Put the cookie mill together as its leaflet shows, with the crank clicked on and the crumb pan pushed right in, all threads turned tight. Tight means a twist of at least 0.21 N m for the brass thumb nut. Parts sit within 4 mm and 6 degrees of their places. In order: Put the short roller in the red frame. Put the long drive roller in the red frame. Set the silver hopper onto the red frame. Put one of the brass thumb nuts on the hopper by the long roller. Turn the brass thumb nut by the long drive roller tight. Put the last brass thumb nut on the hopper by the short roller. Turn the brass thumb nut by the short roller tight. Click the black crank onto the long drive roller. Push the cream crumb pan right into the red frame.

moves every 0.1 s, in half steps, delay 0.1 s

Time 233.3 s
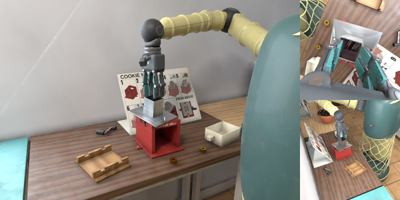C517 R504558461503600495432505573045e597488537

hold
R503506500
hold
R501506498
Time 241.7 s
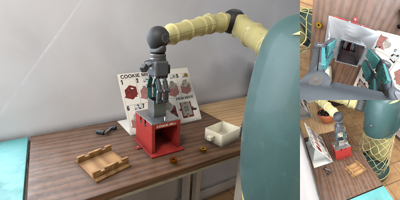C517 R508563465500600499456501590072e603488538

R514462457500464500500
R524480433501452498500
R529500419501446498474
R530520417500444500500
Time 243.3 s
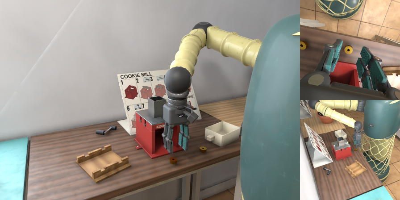C517 R523598424500600500409501459046e564506531

hold
R500500500500500500500
hold
R500502500
R500514500500510500500
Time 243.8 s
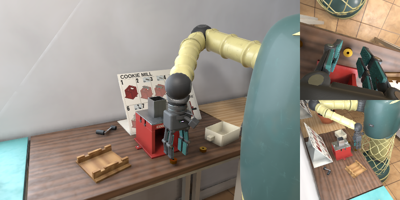C517 R523600424500600500410500457046e564507532

R499528502500516500500
R499538502500512500500e493532505
R499540502500506500500
R500532500
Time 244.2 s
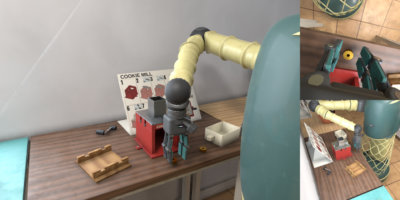C517 R523606424500600500407500464046e563511532

R500522500
R500510500
hold
R498500499
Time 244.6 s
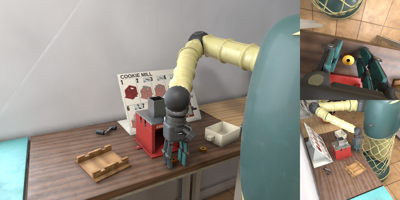C517 R523611424500600500406500465046e562515532

R498500499500500500490
hold
hold
hold
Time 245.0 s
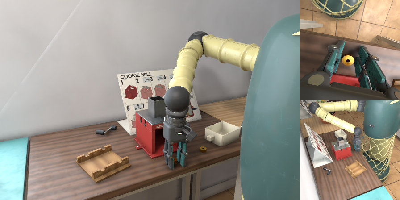C517 R523611424500600500406500465036e562515532

R500500500500500500464
hold
hold
hold
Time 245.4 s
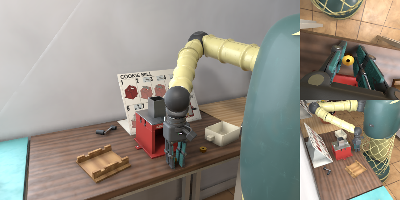C517 R523611424500600500406500465026e562515532

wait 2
R500476500500490500500
R500452503500476500500
R499434510502458501500e529454504
R497424519500446500500e543454508
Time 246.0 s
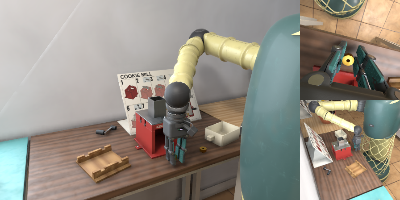C517 R523606425500600500410500457026e564510532

R496420526501440498500e549454511
R496422529501438498500
R494422532500438500500
R492424536500438500500
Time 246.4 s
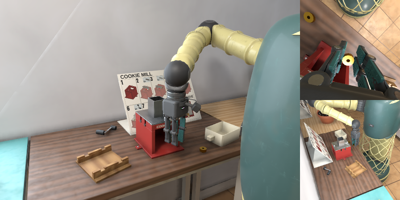C517 R522589430500600500438500422026e575501534

R494426540503438500500e556484515
R494428543503438500500e555490513
R492432549501438498500
R492440552500438500500
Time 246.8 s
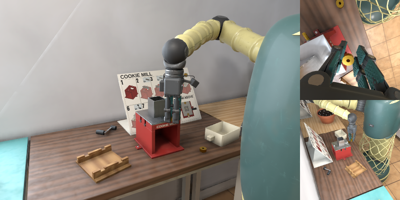C517 R521572439500600500480500402026e588496537

R492476552502438501500
R492514546503444500500
R495536527501460498500
R498538509500480500500
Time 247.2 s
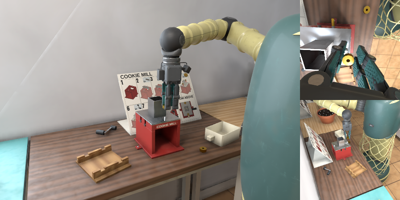C517 R519566450500600500526500403026e598499541

R500524500502492501500
hold
hold
hold
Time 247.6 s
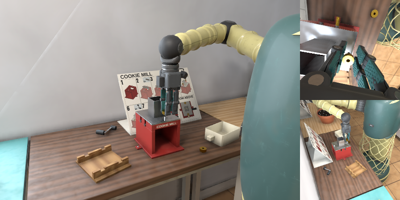C517 R519572451500600500535500406026e598502541

R497506495500498500500
R495512493500496500500
R495516496
R498516499e496512502
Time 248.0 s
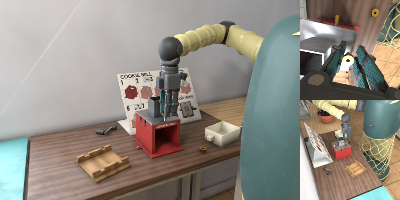C517 R518574450500600500537500407026e596503541

R500516500e497516503
R501522498501506498500
R503522497500530497500
R502516491498558499500
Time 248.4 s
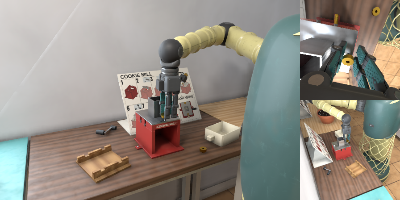C517 R518576450500600501532501405026e596504542

R501506487500578500500
R498506485500592497500e481488494
R495506485497596497500e481492494
R493506486497598500500e483490493
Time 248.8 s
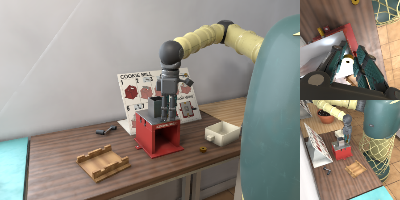C517 R518576448500600501471501404026e594501540

R491506486498600499500e481484491
R488504487497600497500e481484491
R486504488497600500500e484484491
R487504491497600500500e485488492
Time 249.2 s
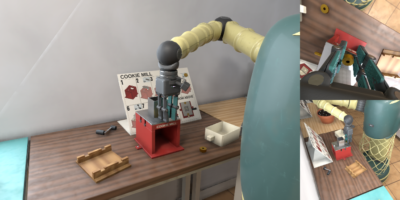C517 R517576446500600502413501451026e590498539

R485504492497598500500
R484504494496602502500
R483504498497604503500e497488495
R484502500497606503500e498490496
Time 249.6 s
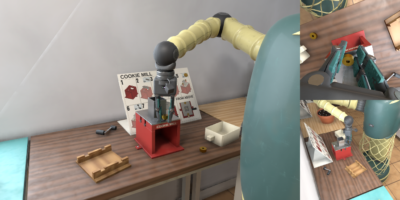C517 R514577446501600502403500525026e588493536

R485502502496602502500
R487502502496582502500
R492502501497558503500
R493502499499532504500
